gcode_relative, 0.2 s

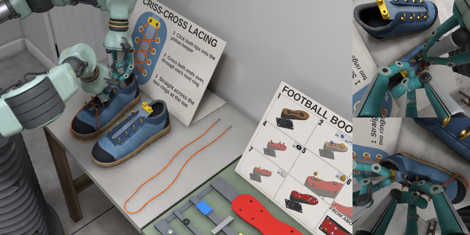R 531 17 123, 30 42 -85, -87 -26 -43, 10, tips 0 24 111, 6 5 145, -4 5 145. L 574 45 145, -19 -34 -92, -80 -49 35, 21, tips 0 -28 100, 12 -7 147, -12 -6 147. Base. Camera 423 -1027 1000, 22 68 -70, 95 -31 0

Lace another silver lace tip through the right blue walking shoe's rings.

T1 G91 G1 X0.9 Y-1.0 Z-1.0 A0.0 B0.0 C0.0 S14.6
T2 G91 G1 X1.3 Y-1.0 Z0.9 A0.0 B0.0 C0.0 S20.6
T2 M100 (thumb) 0.0 -0.1 1.9
